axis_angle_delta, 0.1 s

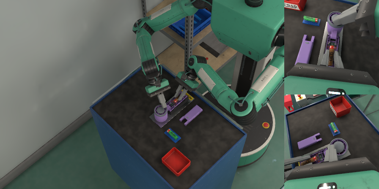R 557 -139 1054, 28 59 -76, 92 -40 3, 0. L 457 -124 1020, 62 -9 -78, -14 -99 0, 17. Camera 1341 544 2788, -37 -39 -84, -63 77 -8

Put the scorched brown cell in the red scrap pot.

right position: -0.5 0.1 -1.3; rotation: -0.53 0.82 0.21 2.9; gripper: 0.0
left position: 0.3 0.1 2.1; gripper: 0.0
